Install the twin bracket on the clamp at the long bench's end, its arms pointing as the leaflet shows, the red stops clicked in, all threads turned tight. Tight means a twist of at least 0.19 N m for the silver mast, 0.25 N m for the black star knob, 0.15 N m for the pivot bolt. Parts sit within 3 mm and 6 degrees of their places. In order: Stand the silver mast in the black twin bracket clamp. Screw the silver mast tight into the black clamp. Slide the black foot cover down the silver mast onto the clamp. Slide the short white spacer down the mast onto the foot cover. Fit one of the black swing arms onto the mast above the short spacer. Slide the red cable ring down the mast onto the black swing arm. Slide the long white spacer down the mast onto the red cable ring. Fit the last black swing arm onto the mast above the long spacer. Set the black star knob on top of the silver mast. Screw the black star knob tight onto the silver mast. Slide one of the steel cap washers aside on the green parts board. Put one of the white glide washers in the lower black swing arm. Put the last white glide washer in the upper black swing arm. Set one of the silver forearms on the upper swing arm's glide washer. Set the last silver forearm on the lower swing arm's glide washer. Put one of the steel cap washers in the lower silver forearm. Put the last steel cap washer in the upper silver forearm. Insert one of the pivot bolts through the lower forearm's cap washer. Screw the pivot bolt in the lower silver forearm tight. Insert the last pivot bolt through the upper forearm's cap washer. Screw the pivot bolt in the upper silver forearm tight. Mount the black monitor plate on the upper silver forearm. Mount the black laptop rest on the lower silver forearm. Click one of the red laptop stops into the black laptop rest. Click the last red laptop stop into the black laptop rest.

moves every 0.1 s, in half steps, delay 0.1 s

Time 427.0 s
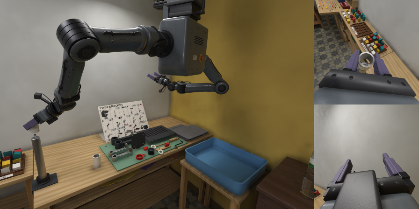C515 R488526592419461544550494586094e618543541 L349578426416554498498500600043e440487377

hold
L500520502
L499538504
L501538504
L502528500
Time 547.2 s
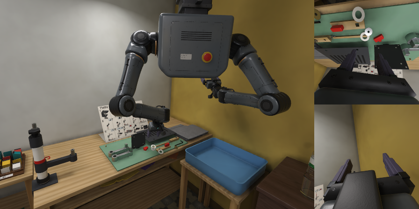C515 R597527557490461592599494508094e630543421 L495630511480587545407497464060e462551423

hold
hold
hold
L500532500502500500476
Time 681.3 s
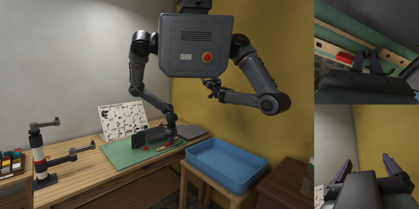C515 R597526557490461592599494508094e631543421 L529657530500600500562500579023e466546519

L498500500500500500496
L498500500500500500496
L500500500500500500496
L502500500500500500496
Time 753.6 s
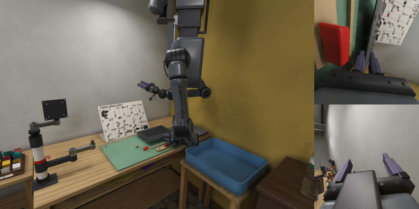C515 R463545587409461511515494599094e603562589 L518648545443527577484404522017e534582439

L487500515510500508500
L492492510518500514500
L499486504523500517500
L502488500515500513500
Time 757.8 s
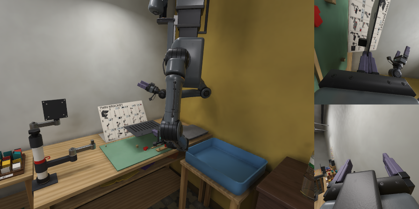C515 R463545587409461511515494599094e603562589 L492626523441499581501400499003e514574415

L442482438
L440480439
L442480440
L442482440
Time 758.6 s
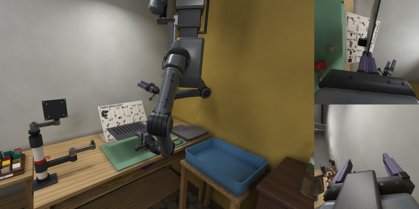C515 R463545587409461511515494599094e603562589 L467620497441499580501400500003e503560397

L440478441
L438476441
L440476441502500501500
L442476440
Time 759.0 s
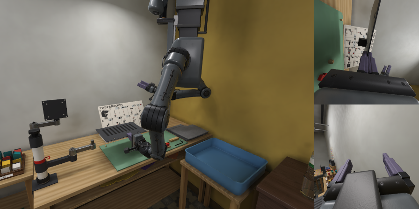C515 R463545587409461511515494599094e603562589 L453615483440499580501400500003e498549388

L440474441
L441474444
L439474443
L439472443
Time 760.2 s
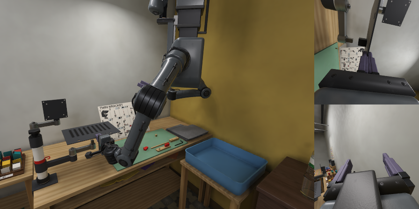C515 R463545587409461511515494599094e603562589 L420602451440500580501400500003e494534380

hold
hold
L500496500504500501500
hold
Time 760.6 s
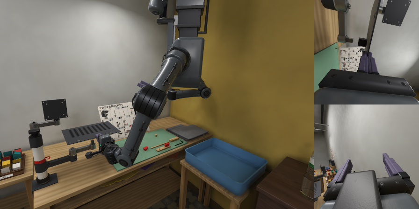C515 R463545587409461511515494599094e603562589 L420602451440500580500400500003e494534380

L498496500503500503500
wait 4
L498494500
hold
hold
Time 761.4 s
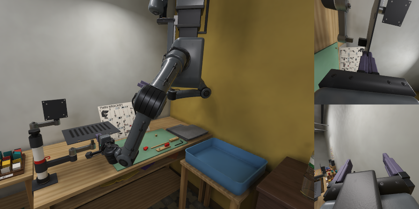C515 R463545587409461511515494599094e603562589 L420602451440500580500400500003e494534380

hold
L501510504505498503500e493514512
L501524506505498505500
L501526506
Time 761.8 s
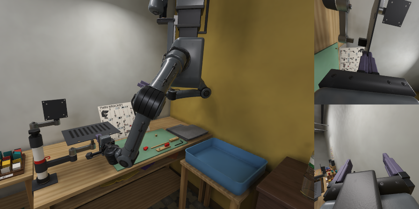C515 R463545587409461511515494599094e603562589 L420605452440499580501400499003e493537382

L500518500
L497508497
L498504500
L499504502
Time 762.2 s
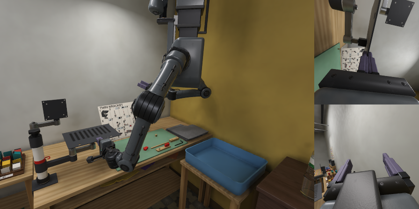C515 R463545587409461511515494599094e603562589 L420608452440499580501400499003e493540384

L500506500
hold
hold
hold
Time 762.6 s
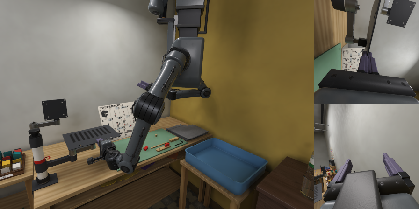C515 R463545587409461511515494599094e603562589 L420609452440499580501400499003e493541385

hold
L498508500
L498522500
L500522502
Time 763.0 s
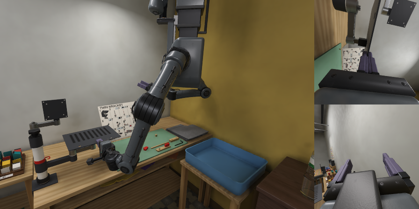C515 R463545587409461511515494599094e603562589 L420612452440499580501400499003e493544386

L500514502502498501500
hold
L498498500
hold
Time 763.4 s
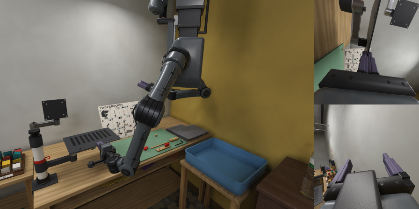C515 R463545587409461511515494599094e603562589 L420615452439499579500400499003e493546387

hold
L500498500500500500519
hold
hold
hold
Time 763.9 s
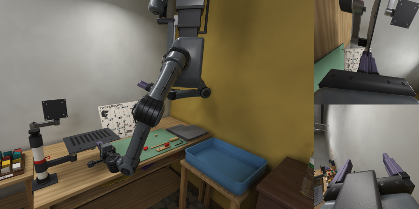C515 R463545587409461511515494599094e603562589 L420614452439500580500400500003e493545387

hold
hold
hold
hold
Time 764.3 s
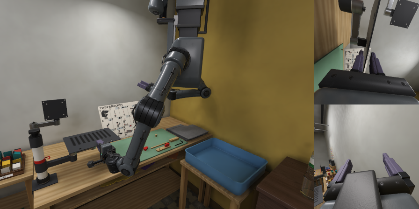C515 R463545587409461511515494599094e603562589 L420614452439499579500400499022e493545387

hold
hold
L500502500
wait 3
L517500477
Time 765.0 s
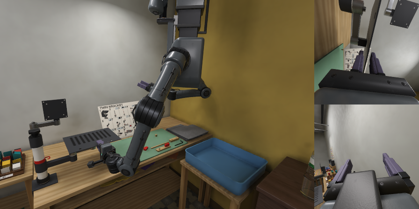C515 R463545587409461511515494599094e603562589 L420615452439499579500400499022e493546388

L536502460
L546504470507496494500
L544504493518490487526
L543506514522488482500
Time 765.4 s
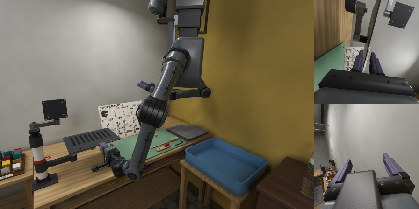C515 R463545587409461511515494599094e603562589 L427615446437498578497400496022e497545385

L541508525526486479500
L540508527525486477500
L538508530523486476500
L538508528522486474500
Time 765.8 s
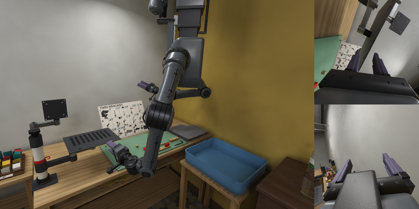C515 R463545587409461511515494599094e603562589 L436617451429496570482404476045e503548386

L538510530522484474500
L539510532520484474500
L539510532520486472500
L538512530518486473500
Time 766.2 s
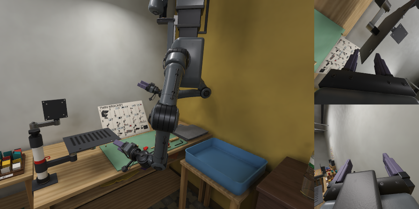C515 R463545587409461511515494599094e603562589 L446619459420501560466417457048e508551386

L538512528518486471500e512510505
L538514530518486471500
L537514532516486471500
L539516534513486470500
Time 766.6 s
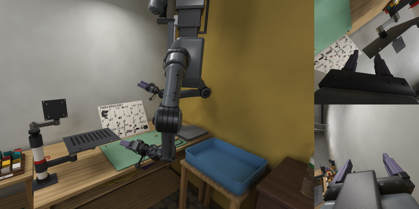C515 R463545587409461511515494599094e603562589 L454622465415513552455432442048e512553387

L539516532513486468500
L537516532513486468500
L535518535511486469500
L536520537508486467500
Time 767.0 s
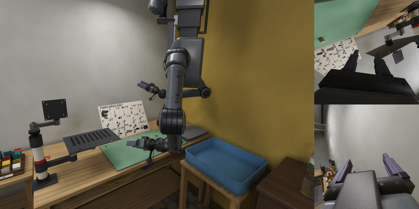C515 R463545587409461511515494599094e603562589 L462625472415527545448448433048e515555388

L535520535508486467500
L533522535508486467500
L532524537506486468500
L530526540504486466500e504524524
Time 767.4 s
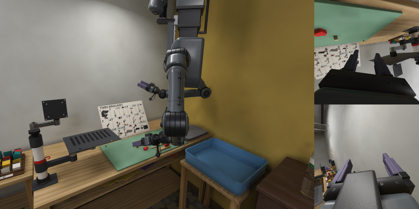C515 R463545587409461511515494599094e603562589 L470630479420545538445466424048e518558391

L528528540504486466500
L522528540502486467500
L522530540502486467500
L521530542500486465500
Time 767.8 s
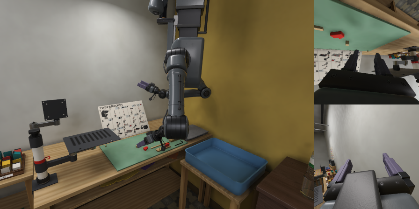C515 R463545587409461511515494599094e603562589 L475636488430564531447482417048e520564397

L516532541498484466500
L516530541498486466500
L517528543496486466500
L517526543494486467500
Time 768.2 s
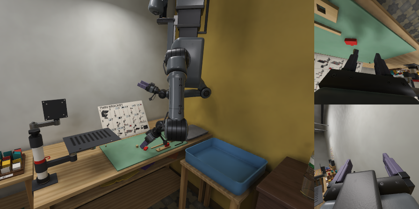C515 R463545587409461511515494599094e603562589 L480643497446581523453494412048e521570405

L515522546494486467500e498526552
L513508544494486468500e498524552
L510496541493488471500
L508494525495492481500
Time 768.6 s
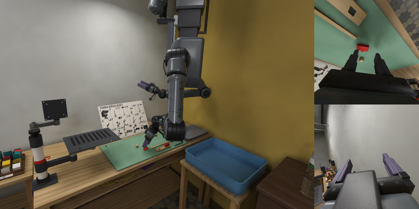C515 R463545587409461511515494599094e603562589 L483646508467594512463500407048e521577420

hold
hold
hold
L500500502
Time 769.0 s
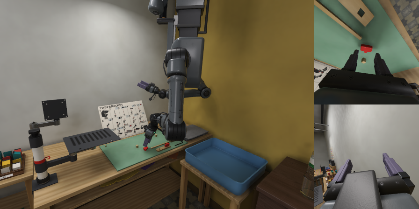C515 R463545587409461511515494599094e603562589 L483646509470595511465500407048e522578421

hold
hold
L500520502500500502500
L499538504501500504500
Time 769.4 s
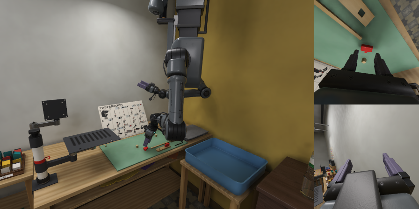C515 R463545587409461511515494599094e603562589 L483646509470595512464500407048e522578421

L501540504
L500532500
L500524498
L500516500
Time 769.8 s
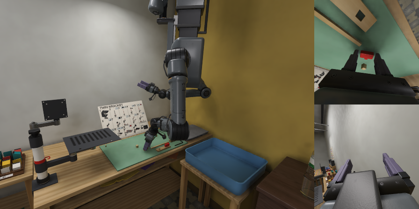C515 R463545587409461511515494599094e603562589 L483655510469594512465500406048e526578423

hold
L500502500
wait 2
L500502500500500500460
L500502500500500500460
L500502500500500500460
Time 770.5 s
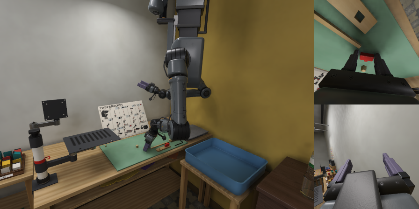C515 R463545587409461511515494599094e603562589 L483656510469594512465500407048e527579424

hold
L500502500500500500460
hold
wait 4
L499480496500506498500
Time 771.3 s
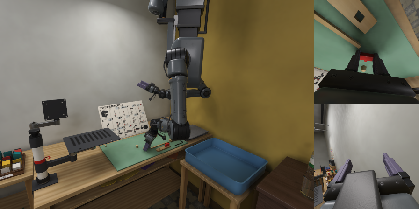C515 R463545587409461511515494599094e603562589 L483656510469594512465500407039e527579424

L498460490497514497500
L493460481496522493500
L489468474495530489500
L488472470493534487500
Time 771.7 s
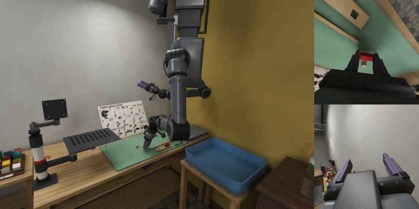C515 R463545587409461511515494599094e603562589 L482649507474596514453500412039e529576418

L488474468493534487500
L488476468491534488500
L489476466489534490500
L485476465489534490500
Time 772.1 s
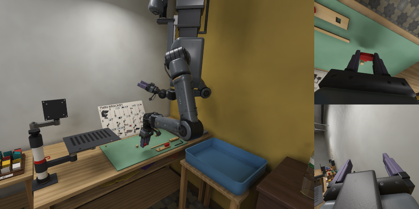C515 R463545587409461511515494599094e603562589 L480643500487598512431500427039e544576424

L485476465489532490500
L487476464487532491500
L485474463486534493500
L485474463486534493500
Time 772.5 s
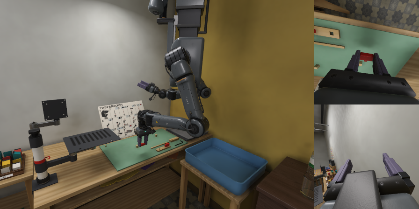C515 R463545587409461511515494599094e603562589 L477638493495600507417500444039e551577434

L485474465486534493500
L483474465486534493500
L481474464486534495500
L483476463487534497500
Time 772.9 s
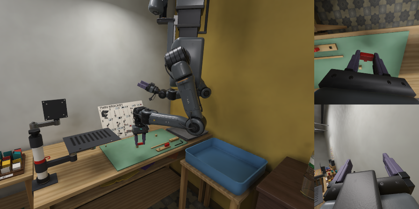C515 R463545587409461511515494599094e603562589 L474633485501600498405500468039e551578442

L483476463485532498500
L481476464485532498500
L479476464485534499500
L479478464485534499500
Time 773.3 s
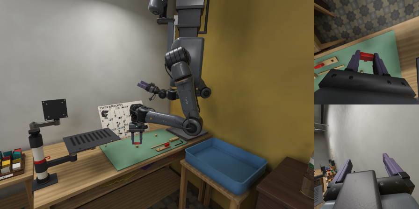C515 R463545587409461511515494599094e603562589 L470627477501599487400500493039e547580443

L476478463486534501500
L474478463486534501500
L474480463484534502500
L475480465484532504500
